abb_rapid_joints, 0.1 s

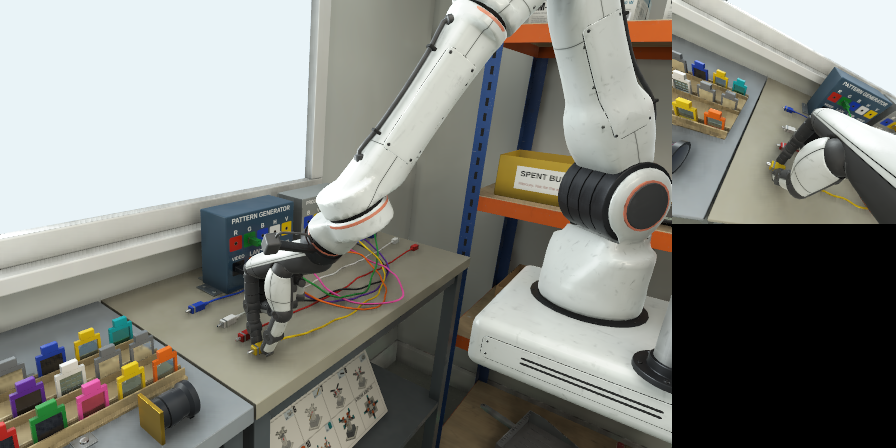R joints -50 21 128 -89 34 130, 465 340 27, 4 14 -99, 97 -23 0, 0, tips 21 50 176, 24 79 178, 9 62 92, -14 58 81, -31 58 73. Torso joints 486. Base. Camera 6 783 427, 56 -77 -30, -79 -61 6
MoveAbsJ [-50.2,20.5,128.4,-88.8,34.4,129.6], vmax, fine, tool0;
g_MoveTo 0.0;
Set_thumb [21.0,50.2,176.5];
Set_index [23.6,78.9,178.1];
Set_middle [8.9,61.8,92.1];
Set_ring [-13.7,58.2,81.5];
Set_little [-30.6,58.2,73.5];
Set_torso [486.0];
Set_base [0.0,0.0,0.0];

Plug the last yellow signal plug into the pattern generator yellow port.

MoveAbsJ [-50.2,17.3,128.4,-83.2,36.7,123.6], vmax, fine, tool0;
Set_thumb [23.1,65.7,172.0];
Set_index [25.0,65.4,173.1];
Set_middle [8.9,62.8,89.2];
Set_ring [-14.7,59.7,79.1];
Set_little [-30.3,58.6,72.6];
Set_base [0.1,0.0,0.0];
